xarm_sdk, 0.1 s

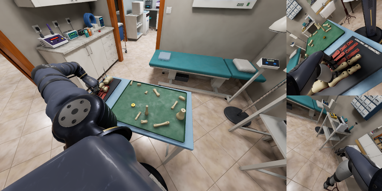R 383 -492 285, 0 0 -100, 99 -17 0, 96, tips 15 -12 123, 21 106 124, 4 106 125, -13 107 122, -28 104 102. L 142 716 44, 0 -1 -100, -48 88 -1, 7, tips 15 -34 124, 23 -56 125, 7 -56 126, -10 -40 59, -21 -39 55. Base. Head 51 48. Camera 100 61 591, 43 52 -74, 77 -63 0
right.set_servo_cartesian([383.3, -491.7, 284.8, 179.9, -0.2, 80.2])
right.set_gripper_position(850)
right.move_thumb(14.9, -12.1, 123.1)
right.move_index(21.1, 105.7, 124.2)
right.move_middle(3.9, 106.3, 125.3)
right.move_ring(-12.5, 106.7, 121.6)
right.move_little(-28.2, 104.4, 102.2)
left.set_servo_cartesian([142.0, 716.4, 43.9, -179.5, -0.2, -151.5])
left.set_gripper_position(63)
left.move_thumb(15.2, -33.8, 124.0)
left.move_index(23.4, -56.1, 125.3)
left.move_middle(6.6, -55.7, 125.6)
left.move_ring(-9.9, -40.4, 59.2)
left.move_little(-20.6, -39.2, 55.3)
base.move(0.0, 0.0, 0.0)
head.move(50.6, 47.6)

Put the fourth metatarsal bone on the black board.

right.set_servo_cartesian([383.4, -491.6, 284.8, 179.9, -0.3, 80.3])
right.move_thumb(14.9, -12.0, 123.1)
left.set_gripper_position(36)
left.move_thumb(16.2, -33.8, 124.0)
left.move_index(23.4, -56.1, 126.3)
left.move_middle(6.6, -54.7, 125.6)
left.move_ring(-10.1, -40.5, 58.6)
left.move_little(-19.9, -39.1, 55.8)
head.move(50.5, 47.6)
